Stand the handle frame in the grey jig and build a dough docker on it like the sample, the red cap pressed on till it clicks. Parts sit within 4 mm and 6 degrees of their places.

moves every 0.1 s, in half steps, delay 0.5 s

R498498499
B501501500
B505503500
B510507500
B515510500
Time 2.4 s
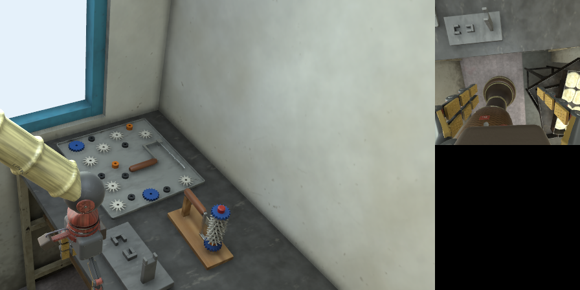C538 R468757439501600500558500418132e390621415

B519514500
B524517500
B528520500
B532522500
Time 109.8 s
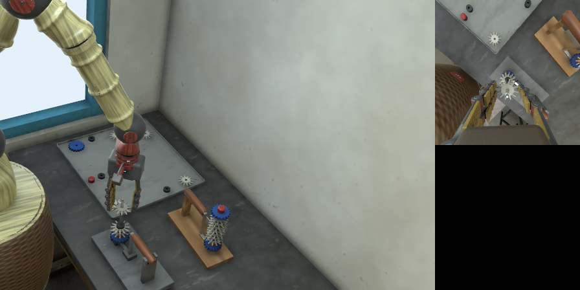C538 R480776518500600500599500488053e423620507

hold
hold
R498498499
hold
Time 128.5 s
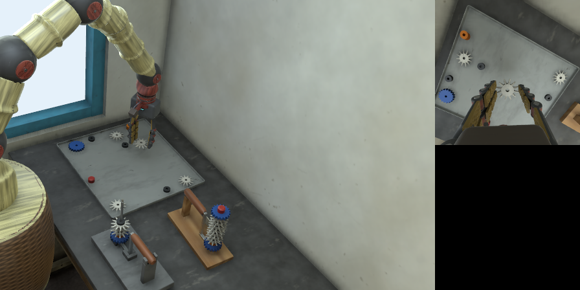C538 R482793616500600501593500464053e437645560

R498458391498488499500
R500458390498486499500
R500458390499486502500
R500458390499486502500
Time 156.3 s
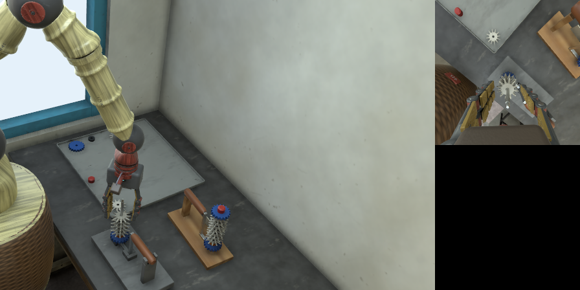C538 R480782518500600500599500488064e425624507

R482526609502518501500
R482528609503518500500
R482530609503520500500
R482528609503520500500
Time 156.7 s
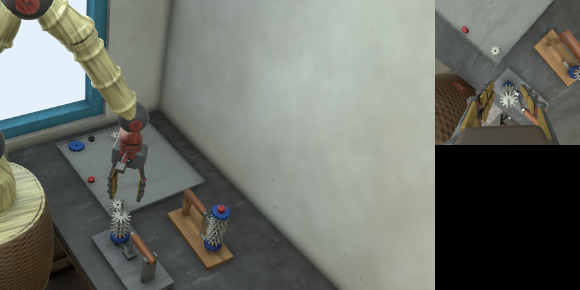C538 R481775530501600500599499488064e422622512

R484528609503520500500
R484528609504520501500
R484530609504520501500
R484528609503518500500
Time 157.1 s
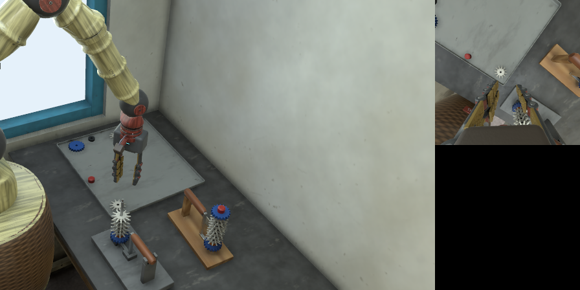C538 R478781557500600499596499473039e426626524

R483528608503518500500
R483528608502520501500
R483530608502520501500
R484528609503520500500
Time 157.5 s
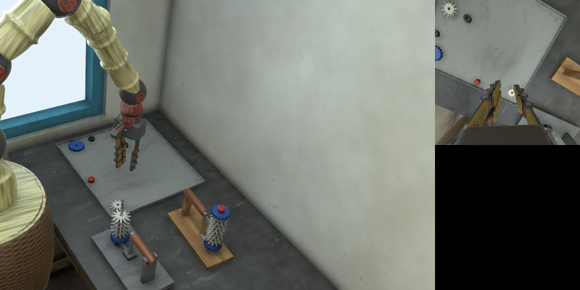C538 R474787580500600499591499459031e430632539

R484528609503518500500
R484528609503516500500
R485530602503510500500
R488532580
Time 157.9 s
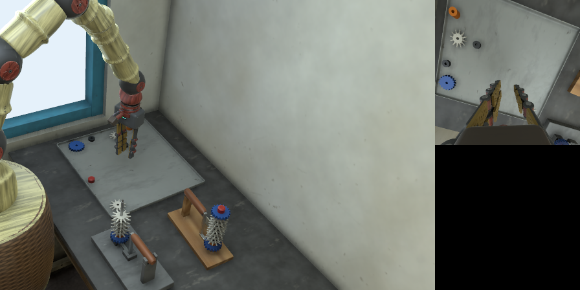C538 R471793603500600499585499447031e431640553

R493532551503502500500
R497522522
hold
hold
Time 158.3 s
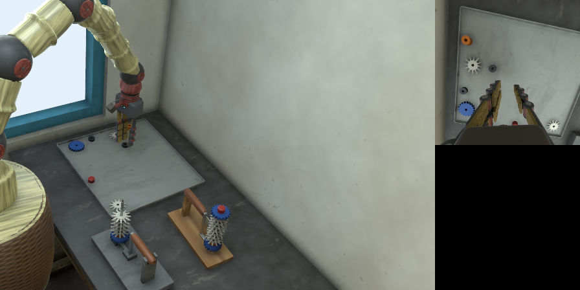C538 R467800626500600499577499437031e431651568

hold
hold
hold
R503514500
